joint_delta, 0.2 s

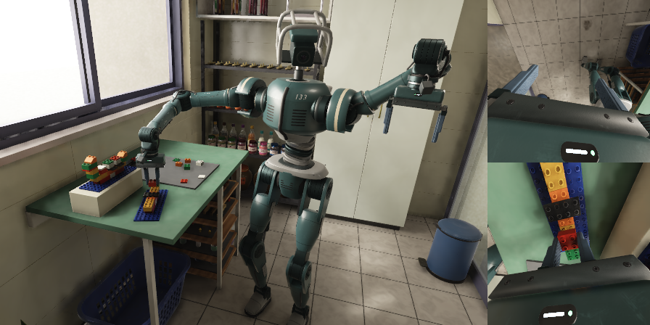R joints 77 65 -95 84 -93 74 -20, 468 -426 87, -1 0 -100, 63 -78 -1, 30. L joints 10 128 -1 93 128 -97 2, 333 479 451, 0 0 -100, 0 -100 0, 110. Torso joints 463. Base. Camera 1275 559 679, -78 -51 -37, -56 83 4

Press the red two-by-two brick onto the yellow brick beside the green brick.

R497501500500499495498490
